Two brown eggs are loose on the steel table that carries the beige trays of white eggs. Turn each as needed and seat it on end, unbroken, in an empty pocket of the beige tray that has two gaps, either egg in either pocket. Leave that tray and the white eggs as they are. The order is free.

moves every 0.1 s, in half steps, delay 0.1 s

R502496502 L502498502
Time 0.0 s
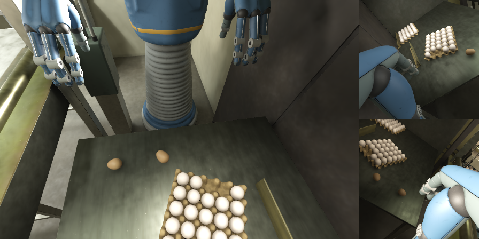C553 R420581370500600500517500401153t526483696i537667699m507668700r478668694e397416447 L551577396500600500483500599154t526517696i537333698m507332700r478331694e556412475

Li499500500m500503500
Li496500500m500531498r500517502
Li493500499m501569477r500566490
Li492500499m503586440r502594454
Li494500499m503562433r504580417
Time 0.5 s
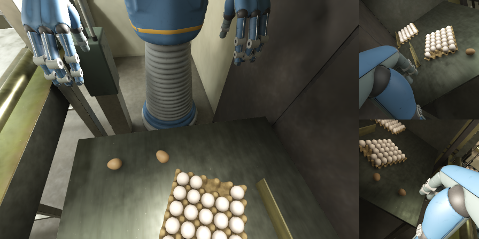C553 R420581370500600500517500401153t526483696i537667699m507668700r478668694e397416447 L551577395500600500483500599149t526517696i534333698m507352699r478342695e556412475

Lm503527452r504537426
hold
Lm500502490r500499488
Lm500500493
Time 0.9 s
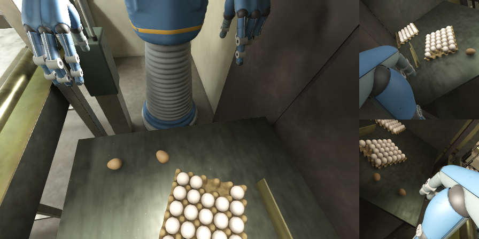C553 R420581370500600500517500401153t526483696i537667699m507668700r478668694e397416447 L551577396500600500483500599110t526518696i527334697m510429628r482436612e556412475

Lr500500499
Lm500500498
hold
L503498505
R501494504e504508499 L503504505e499514492
Re505512507 L501514504e499524492
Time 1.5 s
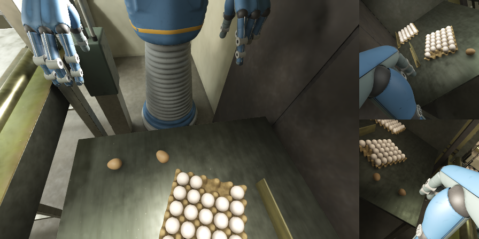C553 R420581370500600500517500401153t526483696i537667699m507668700r478668694e397416447 L551577395500600500483500599110t526518696i527334697m510430620r482435607e556412475

Re505518515 L501526504e499536492
Re504522523 L502536502e498546491
Re503526529 L502542502e498552491
Re504528531 L502546502e498556491
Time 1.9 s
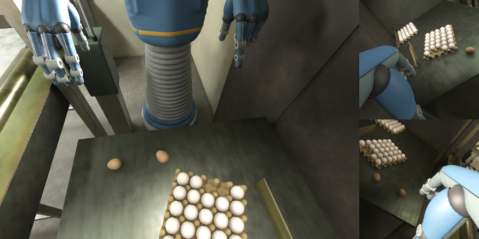C553 R420581370500600500517500401153t526483696i537667699m507668700r478668694e397418451 L551581396500600500483500599110t526518696i527334697m510430620r482435607e556416475

R504496503e504530531 L502546502e498554491
Re505528527 L502542502e498552491
Re504526521 L504534503e498544491
R502498502 L504526503e499534492
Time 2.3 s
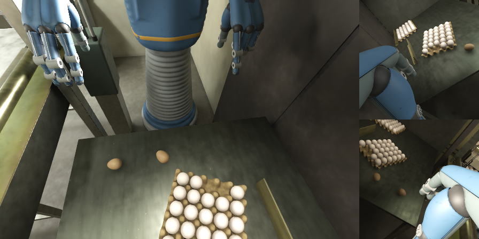C553 R420581370500600500517500401153t526483696i537667699m507668700r478668694e397421457 L551589396500600500483500599110t526518696i527334697m510430620r482435607e556423475

Le499524492
R502498502
hold
hold
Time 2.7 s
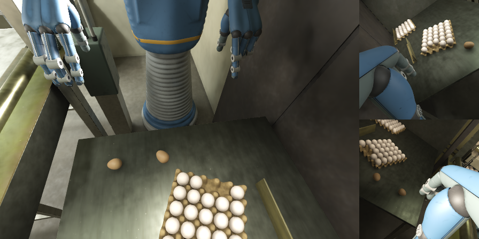C553 R420581370500600500517500401153t526483696i537667699m507668700r478668694e397423460 L551592396500600500483500599110t526518696i527334697m510430620r482435607e556427475

hold
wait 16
L475508481498506491500t500494502i499515503
L447520460495512481500t500489502i499520503
L412530437492520468500t500489501i500518501e323556455
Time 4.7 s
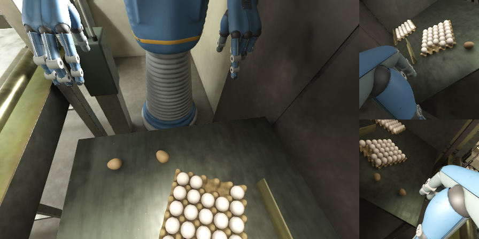C553 R420581370500600500517500401153t526483696i537667699m507668700r478668694e397423460 L550593394502600500485501599103t527515697i527342699m510430620r482435606e555427475

L392534423491524462500t500488500i500511500e304572459
L383534419489526459500t500490500i500510500e332578463
L382532421487526459500t500488500i500512500e388578455
L382534421487526459500t500488500i500511500e449578438
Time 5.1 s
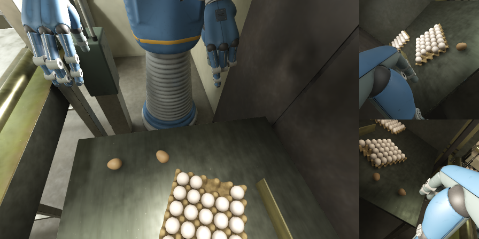C553 R420581369500600500517500401153t526483696i537667699m507668700r478668694e398423460 L535598382521598495497506600079t527500698i526360700m510430620r482435606e528436470

L384534422487526459500t500489500i500511500e491584417
L383538419487528459500t500489500i500512500e512596403
L379540416487528459500t500489500i500512500e522610394
L380544415487528459500t500490500i500505500e522630390
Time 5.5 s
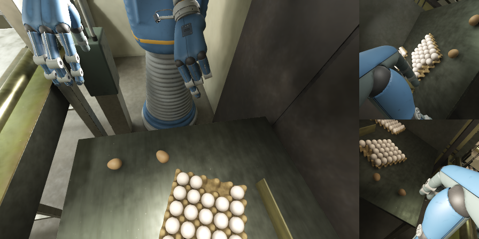C553 R420581370500600500517500401153t526483696i537667699m507668700r478668694e398423460 L518603368542590485513510599057t527485698i527375700m510430620r482435606e520448461

L380546415487528459500t500490500i500505500e522648390
L387550416487528459500t500490500e521662396
L393552417487530461500t500501500i500502500e520676404
L405554421487528463500t500498499i500506499m500500498r500500498e518684416
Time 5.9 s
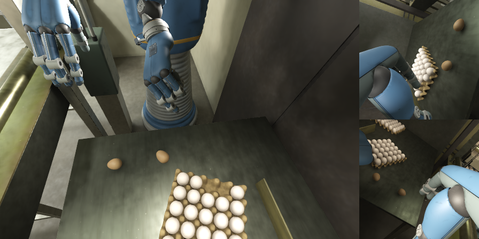C553 R420581370500600500517500401153t526483696i537667699m507668700r478668694e398423460 L502609355557579476527510596043t527474698i527380700m510430620r482435607e522468445

L412556425488528465500t500495500i500501500m500499500r499500500e513690429
L422558428488526467500t500495500i500503500m500500499r500500499e511696443
L431564432487526469500t500496500i500498500m500500501r500500501e514698458
L441570434487526471500i499499500m500500501e509702471
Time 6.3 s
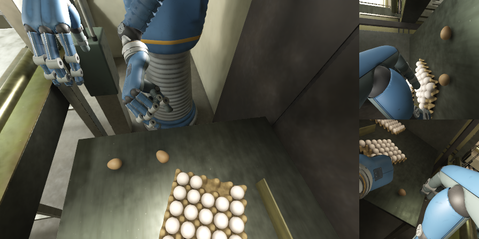C553 R420581370500600500517500401153t526483696i537667699m507668700r478668694e398423461 L487618342568564465541506591038t527470698i527383700m511430619r481435606e523495434

L452576438487526471500e506704487
L462580442487524471500e503702505
L477584451489522473500e501692516
L489584459490520480500e502670525
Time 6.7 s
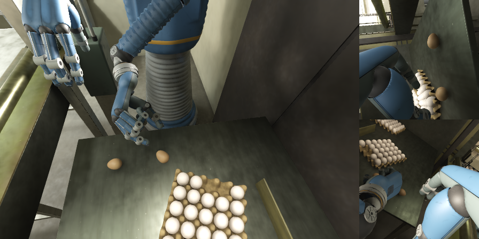C553 R420581370500600500517500401153t526483696i537667699m507668700r478668694e398423461 L477630330574548454553501585037t527469698i527381700m511430620r482435606e523525431

L502570470e504632523
L507544483493512495500e507584516
hold
L506504499
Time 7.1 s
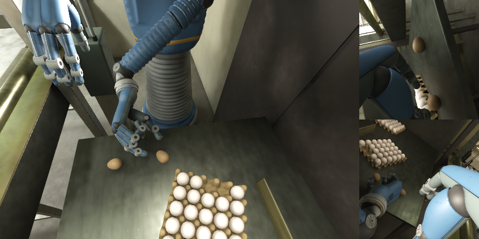C553 R420581370500600500517500401153t526483696i537667699m507668700r478668694e398423461 L476640325575541448557499582037t527469698i526381700m511430620r482435606e522547434

hold
hold
hold
hold
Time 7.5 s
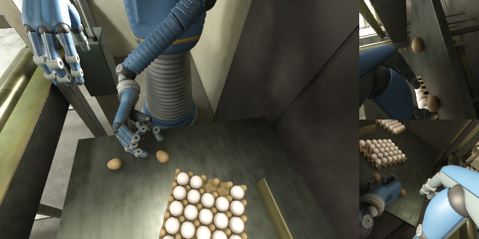C553 R420581370500600500517500401153t526483696i537667699m507668700r478668694e398423461 L476641324574541446559500581037t527469698i526381700m511430620r482435606e524548434

hold
L503494505
L505492505
hold
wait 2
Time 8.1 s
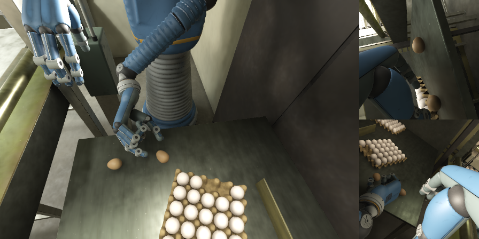C553 R420581370500600500517500401153t526483696i537667699m507668700r478668694e398423461 L477640325573541446559500580037t527469698i526381700m511430620r482435606e525547433

hold
L515510497e501532508
L527526489e510548514
L538538481500502500500e512556512
L539540479e508550514
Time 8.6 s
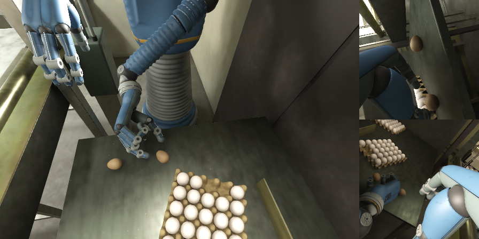C553 R420581370500600500517500401153t526483696i537667699m507668700r478668694e398423461 L479642323574541446559500581037t527469698i526381700m511430620r482435606e526549434

L532534482
L525526486
L518514493
hold
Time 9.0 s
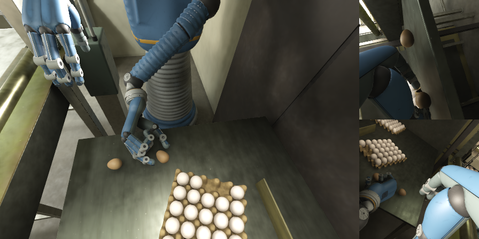C553 R420581370500600500517500401153t526483696i537667699m507668700r478668694e398423461 L483648320573541446560500580037t527469698i526381700m511430620r482435606e528555435

hold
hold
hold
L502496502t500494500i501505500
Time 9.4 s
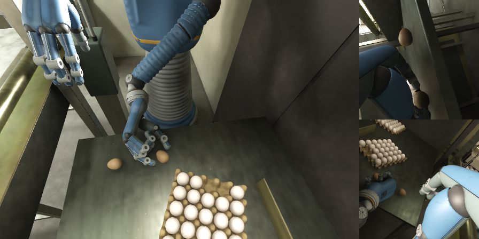C553 R420581370500600500517500401153t526483696i537667699m507668700r478668694e398423461 L484649320573541445560500580037t527469698i526381700m511430620r482435606e528556435

hold
Lt500494500i501506500
Lt500495500i500505500
Lt500496500i500505500
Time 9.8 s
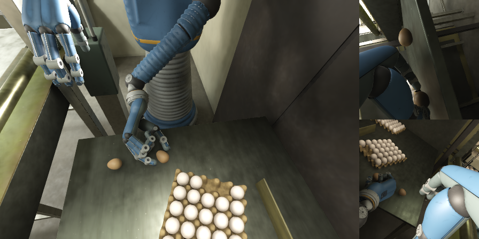C553 R420581370500600500517500401153t526483696i537667699m507668700r478668694e398423461 L484649319573541445560500580029t527463698i528386700m511430620r482435606e528556435

Lt500496500i500505500
Lt500497500i500505500
Lt500497500i500505500
Lt499497500i500506500
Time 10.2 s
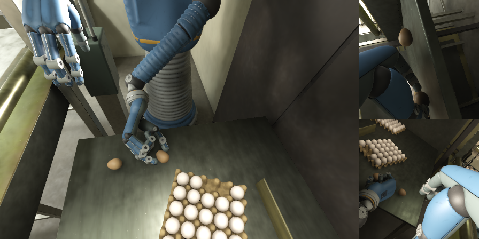C553 R420581370500600500517500401153t526483696i537667699m507668700r478668694e398423461 L484649319573541445560500580021t527458698i528392700m511430620r482435606e528556435

Lt500497500i501506500
Lt500497500i501506500
Lt500499500i500502499
Lt500496499i500504498m500500497r500500498
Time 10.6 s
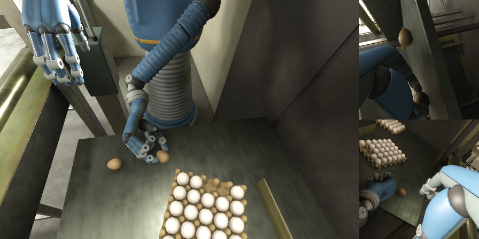C553 R420581370500600500517500401153t526483696i537667699m507668700r478668694e398423461 L484649319573541445560500580017t526457698i529397701m511430620r482435606e528556435

Lt501492498i501507498m500501495r500500495
L503494505m500501495
L503488505t501492498i501508498m500500495r500500495
L501480504m500500495r500500495
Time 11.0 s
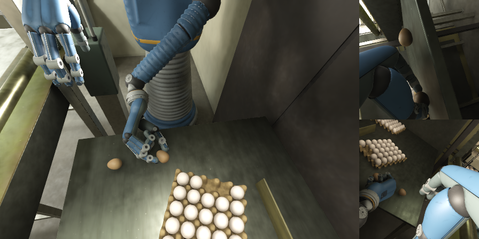C553 R420581370500600500517500401153t526483696i537667699m507668700r478668694e398423461 L484649320573541445560500580016t526456698i529397700m511431615r482435602e528556435

L502470502m500500495
L502460502t501492499m500500495r500499496
L501452504m500500495r500499496
L501446504m500500495r500499496
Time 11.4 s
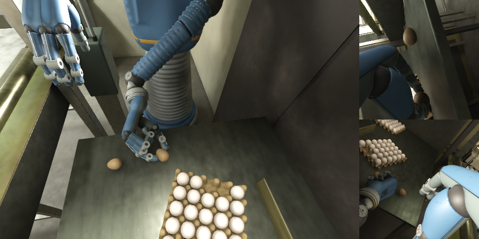C553 R420581370500600500517500401153t526483696i537667699m507668700r478668694e398423461 L484646319573541445560500580016t526456698i529398700m511430609r482435597e530553433

L501444504t501491498m500500495r500499496
L504452503
Lm500498497r500498498
L504482503
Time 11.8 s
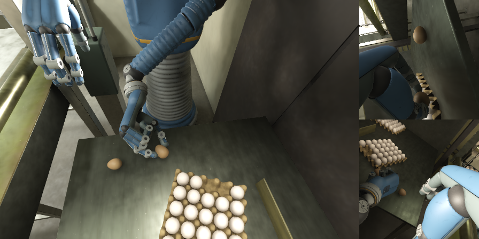C553 R420581370500600500517500401153t526483696i537667699m507668700r478668694e398423461 L484638320572541445561500580016t526456698i529398700m511430603r482433592e533546431

Lr500498498
hold
hold
hold
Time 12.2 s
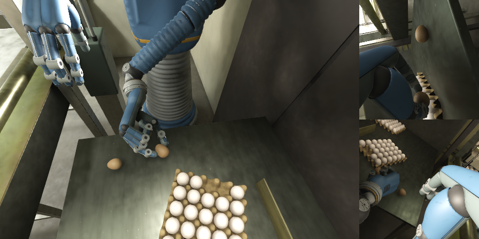C553 R420581370500600500517500401153t526483696i537667699m507668700r478668694e398423461 L484636320573541445560500580017t526455698i529398700m511428601r481431590e533545431

L513476496500490512500e506506501
L525454488499482526500
L539438479499476536500
L548434472500472543500
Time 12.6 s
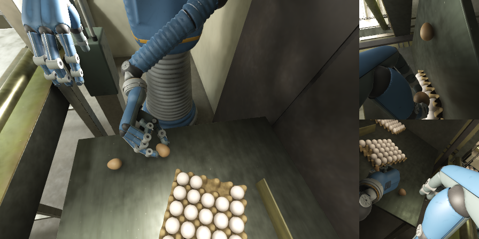C553 R420581370500600500517500401153t526483696i537667699m507668700r478668694e398423461 L485633319572546449556505583017t526455698i529398700m511428601r481431590e534544430

L555438469500472543500
L557442468500470543500
L559448468500472543500
L561450467500472543500
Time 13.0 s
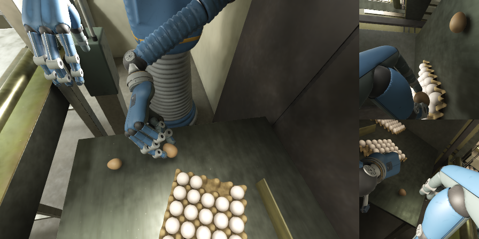C553 R420581370500600500517500401153t526483696i537667699m507668700r478668694e398423461 L492626315567561458542514589017t526455698i529398700m511428601r481431590e544538427

L565456467500472543500
L567460466500472543500e545500496
L569464466498472542500e547506499
L570468464498472542500
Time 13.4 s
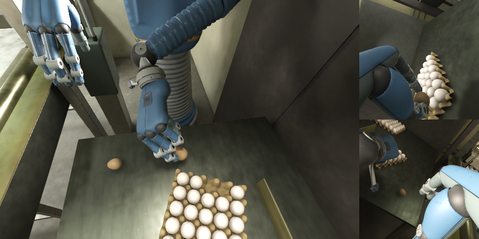C553 R420581370500600500517500401153t526483696i537667699m507668700r478668694e398423461 L501621310557576468524522595017t526455698i529398700m511428601r481431590e553535426

L572472465498472542500
L572474465499472540500
L574478465501472541500
L574482465498472542500
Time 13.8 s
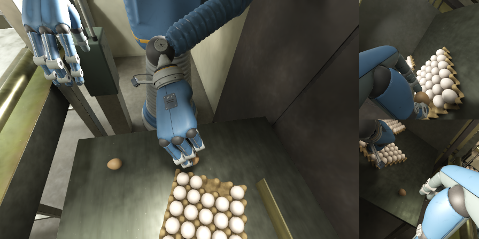C553 R420581370500600500517500401153t526483696i537667699m507668700r478668694e398423461 L512617304540589477501525597017t526455698i529398700m511428601r481431590e563534426

L576486465498472542500
L576492465498472542500
L575496467498472542500e527526507
L575500467498472542500
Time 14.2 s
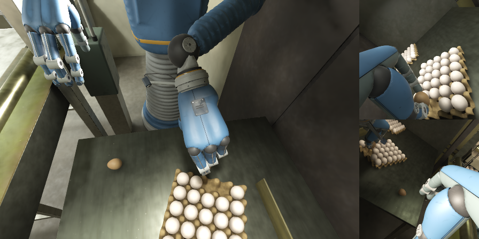C553 R420581370500600500517500401153t526483696i537667699m507668700r478668694e398423461 L521616299524595482483523596017t526455698i529398700m511428601r481431590e570535427

L573506469498472542500
L575510467498472542500
L571518470498472542500
L570526472498472542500
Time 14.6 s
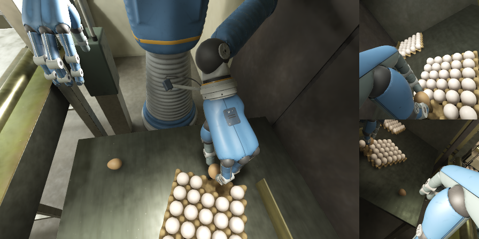C553 R420581370500600500517500401153t526483696i537667699m507668700r478668694e397423461 L532618292501599485462515591017t526455698i529398700m511428601r481431590e576538428

L566534476498472542500
L559540478499472540500
L550550485498476534500
L541554489497482526500
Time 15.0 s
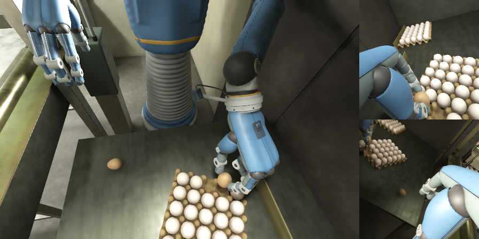C553 R420581370500600500517500401153t526483696i537667699m507668700r478668694e397423461 L541623288481597484446503584017t526455698i529398700m511428601r481431590e579542430

L525542497
L514524501497494506500t502491498
hold
L501498506
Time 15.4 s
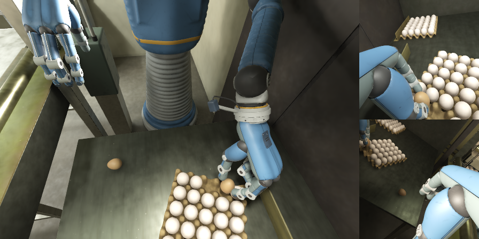C553 R420581370500600500517500401153t526483696i537667699m507668700r478668694e397423461 L545630286473595482441498581017t527455698i529398700m511428601r481431590e578546430

hold
hold
L499506508
L498518510
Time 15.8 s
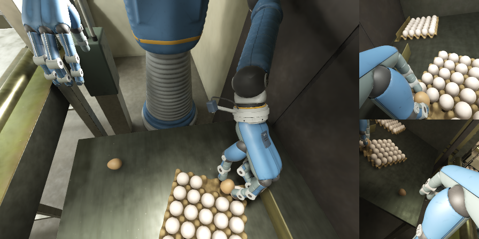C553 R420581370500600500517500401153t526483696i537667699m507668700r478668694e397423461 L545630285474595482441499581017t527455698i529398700m511428601r481431590e578547430

L498528510500498502500
L501532508
L501530508
L502528509
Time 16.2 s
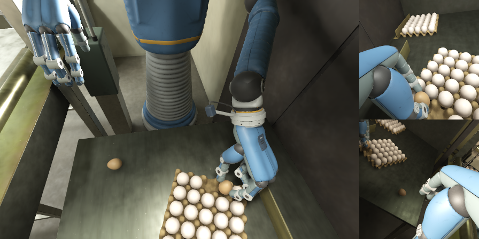C553 R420581370500600500517500401153t526483696i537667699m507668700r478668694e397423461 L544635286473594482440498580017t527455698i529398700m511428601r481431590e576549431

L502522509
L502516509
L502508509
hold
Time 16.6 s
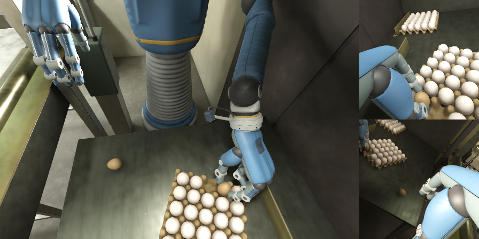C553 R420581370500600500517500401153t526483696i537667699m507668700r478668694e397423461 L544640286473594482440498580017t527455698i529398700m511428601r481431590e573551431

hold
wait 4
L502492511
L502492511500502500500
hold
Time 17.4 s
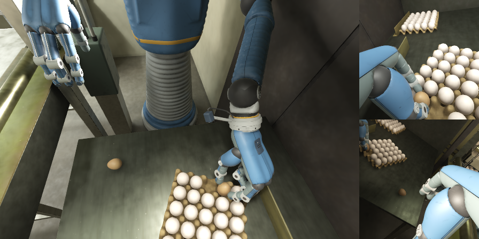C553 R420581370500600500517500401153t526483696i537667699m507668700r478668694e397423461 L544640286473594481440499580017t527455698i529398700m511428601r481431590e573551431

L500494510
hold
hold
hold
Lt501496499i500504499
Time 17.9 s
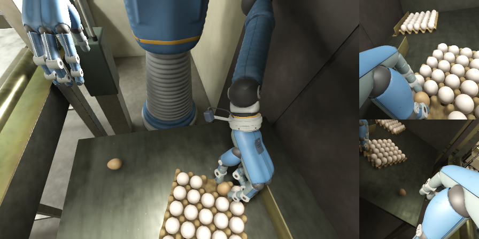C553 R420581370500600500517500401153t526483696i537667699m507668700r478668694e397423461 L544640286473595482441499581017t527455698i529398700m511428601r481431590e574551431

Lt500501500i500501500
Lt500502500i500499500
Lt500502500i500498500
L502492509t500501500i500497500m500500502r500501502
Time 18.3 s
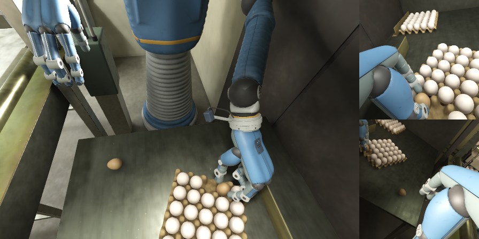C553 R420581370500600500517500401153t526483696i537667699m507668700r478668694e397423461 L544640286473595482441499581018t527457698i528397700m511428601r481431590e574551431

L502490509i500497500m500501508r500502508
L502486509m500501506r500502508
L501478508i499498500m500501511r500501509
L501468508m500499507r500501508
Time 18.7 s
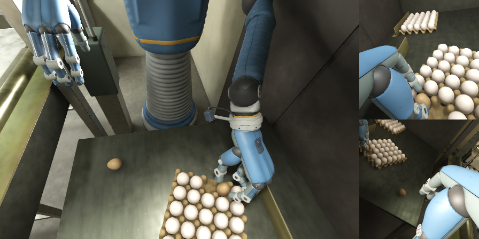C553 R420581370500600500517500401153t526483696i537667699m507668700r478668694e397423461 L544639286473594482441499581021t527458698i528393700m511430608r482433597e574551431

L502458509m500499506r500502507
L502446509m500500504r500502505e491488492
L503434507m499500504
L501424506
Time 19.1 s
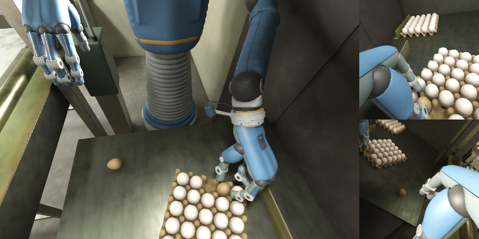C553 R420581370500600500517500401153t526483696i537667699m507668700r478668694e397423461 L544634286473594481441499580021t527458698i528392700m511430616r482436605e577549431

L501422506m500500503r500500501
L503440507
hold
hold
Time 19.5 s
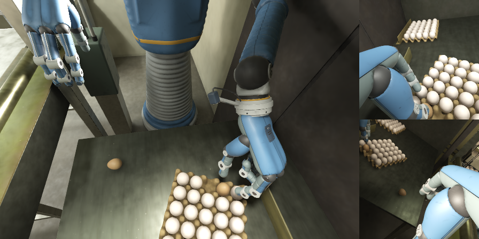C553 R420581370500600500517500401153t526483696i537667699m507668700r478668694e397423461 L544623286473594481441499580021t527458698i528392700m511430619r482436607e582544431

hold
hold
hold
L475476514t500505500i500496500
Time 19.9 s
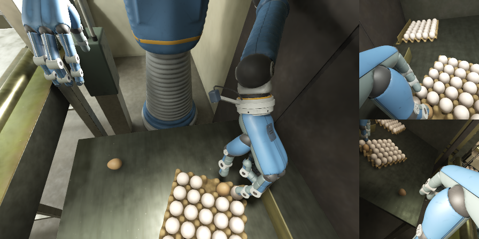C553 R420581370500600500517500401153t526483696i537667699m507668700r478668694e397423461 L544623286473595482441499581021t527458698i528392700m511430619r482436607e582544431

L445460520t500511500i499490500
L411446530
L389448538e454486487
L374456544500504502500e452494487
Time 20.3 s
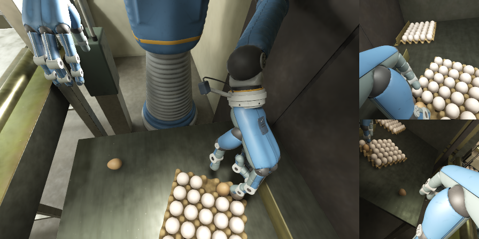C553 R420581370500600500517500401153t526483696i537667699m507668700r478668694e397423461 L536618289473594481441499580036t526468698i527383700m511430620r482436607e582542430

L366466544499508504500e451502491
L363478546498516510500e464514497
L365488546495524515500e480520500
L367498546494530521500e487532504
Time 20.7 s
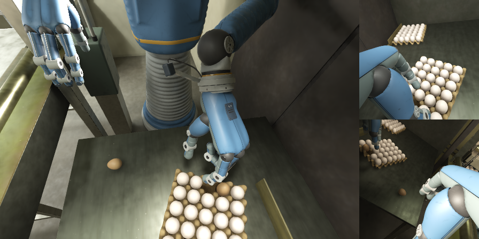C553 R420581370500600500517500401153t526483696i537667699m507668700r478668694e397423461 L515613295470593481444499583037t527469698i527382700m511430620r482436607e579541429

L367506546491532525500
L368518545491532525500
L368528545491532525500
L368538541491532525500e464558510
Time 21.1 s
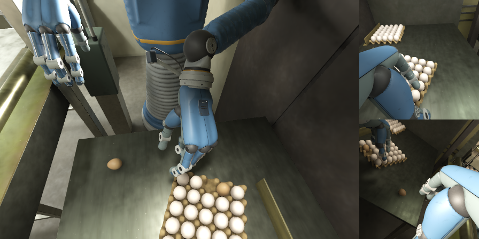C553 R420581370500600500517500401153t526483696i537667699m507668700r478668694e398423461 L493614301457589483459497591037t527469698i527382700m511430620r482436607e579545430

L373548539491532525500e455564510
L380558535491530525500e447568512
L391566530489530524500e441566513
L406572525490526522500e434562514
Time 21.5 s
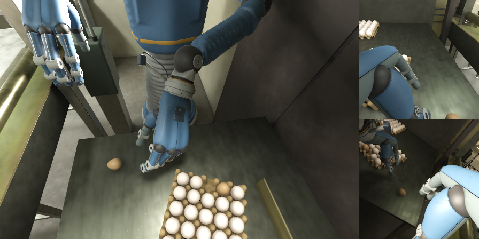C553 R420581370500600500517500401153t526483696i537667699m507668700r478668694e398423461 L475621306446583488474497596037t527469698i527382700m511430620r482436607e575554432

L421574522490524521500e428558513
L438572517493516515500e426550515
L453566514494510511500
L472544509
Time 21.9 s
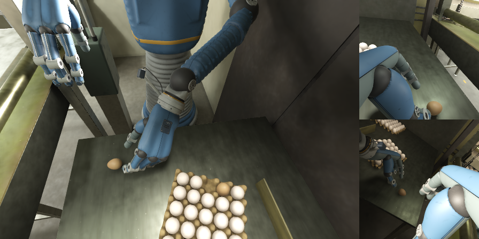C553 R420581370500600500517500401153t526483696i537667699m507668700r478668694e398423461 L459634310435576494489498599037t527469698i527382700m511430620r482436607e566562434

hold
hold
hold
hold
